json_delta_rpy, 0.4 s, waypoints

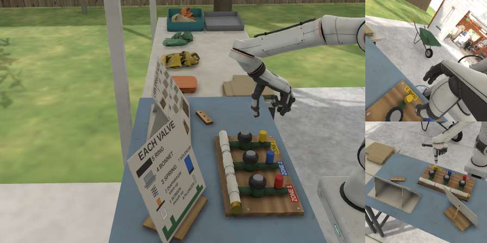R 330 -331 1045, 0 0 -100, -97 -25 0, 80, tips 21 16 177, 34 117 178, 9 117 178, -14 57 94, -31 56 84. Base. Camera 631 897 1723, 2 -86 -51, -100 -2 -1

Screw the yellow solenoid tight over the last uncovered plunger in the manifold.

{"arm": {"position": {"x": -12.5, "y": 12.9, "z": 28.0}, "rotation": {"roll": 0.1, "pitch": 0.4, "yaw": 28.6}, "index": {"index_x": 0.0, "index_y": -0.6, "index_z": 0.0}, "middle": {"middle_x": 0.0, "middle_y": -0.6, "middle_z": 0.0}, "ring": {"ring_x": 0.0, "ring_y": -0.1, "ring_z": -0.7}, "little": {"little_x": -0.1, "little_y": 0.0, "little_z": 0.5}}, "base": {"forward": -0.1, "left": 0.1, "turn_left": 0.0}}
